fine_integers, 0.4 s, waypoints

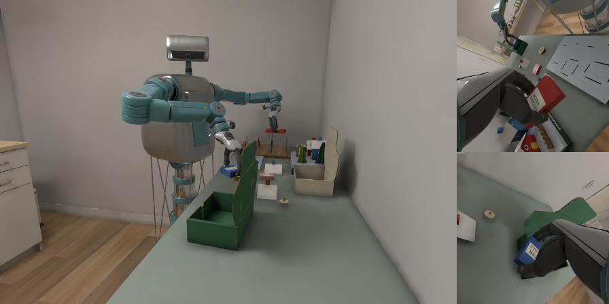R 431 -342 144, 0 0 -100, 83 -55 0, 65, tips 16 11 124, 21 93 127, 4 90 125. L 435 340 203, 24 0 -97, 0 100 0, 53, tips 15 -12 124, 22 -79 125, 4 -80 125. Base. Camera 753 -1164 412, -37 90 -23, 92 38 1
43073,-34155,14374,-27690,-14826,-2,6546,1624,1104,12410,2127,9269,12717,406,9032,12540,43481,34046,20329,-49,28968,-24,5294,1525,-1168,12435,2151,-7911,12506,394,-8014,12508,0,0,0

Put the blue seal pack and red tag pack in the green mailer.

43093,-34200,14352,-27685,-14823,-6,5047,1604,2096,12318,2141,9208,12726,465,8072,12460,43506,34028,20367,-49,28971,-10,3805,1614,-2464,12328,2123,-7052,12406,396,-7570,12425,-230,-12162,184
